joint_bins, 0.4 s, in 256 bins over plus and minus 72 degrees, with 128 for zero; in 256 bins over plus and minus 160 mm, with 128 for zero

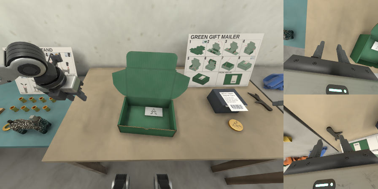R joints 48 88 -72 64 112 -38 158, 416 -677 71, 52 -11 -85, 20 98 0, 55. L joints 86 70 -89 129 75 -81 59, 392 259 152, 26 0 -97, -1 -100 0, 40. Torso joints 394. Base. Head 0 49. Camera 119 0 485, 66 0 -75, 0 -100 0

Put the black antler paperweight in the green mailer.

128 128 128 128 129 128 127 127 128 127 128 128 128 128 128 94 128 130 128 131 128 128
